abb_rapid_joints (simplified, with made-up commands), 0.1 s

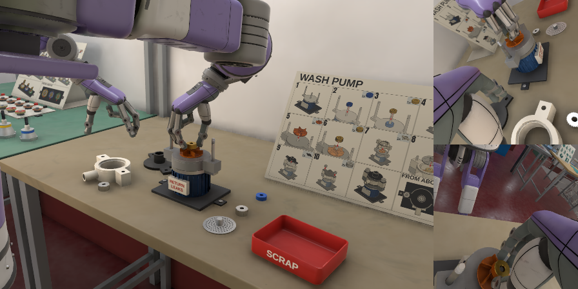R joints 91 7 -94 46 121 -89 -108, 469 3 128, 0 0 -100, -81 58 0, 22, tips 16 27 125, 24 65 125, 6 63 125, -11 43 56. L joints 100 69 -113 110 94 -32 -21, 419 223 122, 0 0 -100, -58 82 0, 96, tips 15 10 123, 23 -104 125, 6 -104 125, -10 -40 66. Torso joints 521. Base. Camera -167 -525 416, 77 55 -33, 59 -81 3
T_ROB_R: MoveAbsJ [90.8,7.3,-94.2,46.3,121.3,-89.4,-108.3], v10, fine, tool0;
T_ROB_R: g_MoveTo 21.8;
T_ROB_R: Set_thumb [15.6,26.9,124.5];
T_ROB_R: Set_index [23.7,64.6,124.8];
T_ROB_R: Set_middle [5.7,62.8,125.0];
T_ROB_R: Set_ring [-10.8,43.2,55.5];
T_ROB_L: MoveAbsJ [100.3,69.0,-112.5,109.9,94.1,-32.3,-20.9], v10, fine, tool0;
T_ROB_L: g_MoveTo 96.0;
T_ROB_L: Set_thumb [15.0,10.0,123.5];
T_ROB_L: Set_index [23.2,-103.8,125.0];
T_ROB_L: Set_middle [5.9,-103.9,124.9];
T_ROB_L: Set_ring [-9.9,-40.5,66.2];
Set_torso [521.2];
Set_base [0.0,0.0,0.0];

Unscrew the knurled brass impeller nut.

T_ROB_R: MoveAbsJ [90.8,20.3,-94.2,66.8,120.7,-68.3,-80.4], v1000, fine, tool0;
T_ROB_R: g_MoveTo 27.2;
T_ROB_R: Set_thumb [16.6,23.9,124.5];
T_ROB_R: Set_index [23.6,67.6,124.8];
T_ROB_R: Set_middle [5.7,65.8,125.0];
T_ROB_R: Set_ring [-10.8,43.3,55.4];
T_ROB_L: MoveAbsJ [100.4,69.1,-112.5,110.0,94.1,-32.4,-21.0], v10, fine, tool0;
T_ROB_L: Set_thumb [15.0,10.1,123.5];
T_ROB_L: Set_index [23.2,-104.0,125.1];
T_ROB_L: Set_middle [5.8,-104.0,124.9];
T_ROB_L: Set_ring [-9.9,-40.5,66.3];
Set_base [0.0,-0.1,0.0];
